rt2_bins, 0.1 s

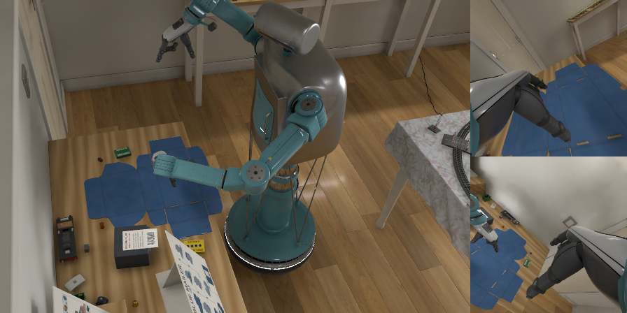R 472 -22 502, 0 0 -100, 100 0 0, 72, tips 15 -12 123, 16 105 124, 6 44 74. L 549 160 145, -18 -15 -97, -25 96 -11, 72, tips 15 12 123, 16 -105 124, 6 -44 74. Base. Camera 744 1349 1453, -25 -66 -71, -96 29 7

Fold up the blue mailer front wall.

0 128 128 128 128 128 128 64 128 128 128 128 128 128 128 128 128 125 123 121 134 127 117 64 128 128 128 128 128 128 128 128 128 128 128 128
